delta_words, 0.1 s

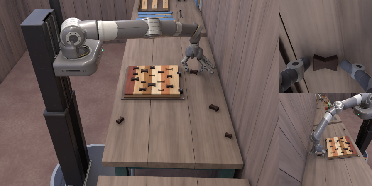R 316 1049 1636, 5 100 -1, 95 -5 -32, 60, tips 0 -42 176, 30 124 157, 0 40 178, -30 123 159. Base. Camera 1077, -3 60 80, 100 4 0

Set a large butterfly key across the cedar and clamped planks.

R up 1 near 1 close 6t500505500i500500500m500495500r500502498 B500500500
